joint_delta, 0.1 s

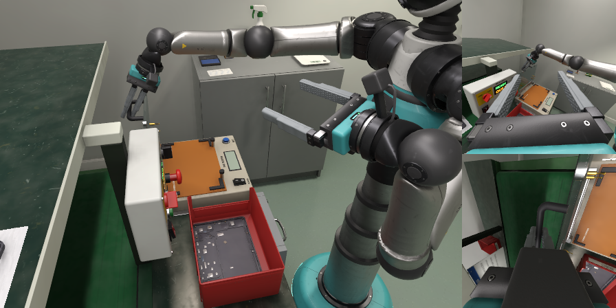R joints 78 32 -61 44 -114 67 -83, 662 -292 272, 51 6 -86, -86 1 -51, 12. L joints 26 17 26 137 -87 92 3, 346 104 488, 45 -89 -7, -85 -45 27, 80. Torso joints 304. Camera 540 563 745, -16 -78 -60, -98 21 0

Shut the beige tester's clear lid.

R492522499547496504525495 L500500501501501500501500
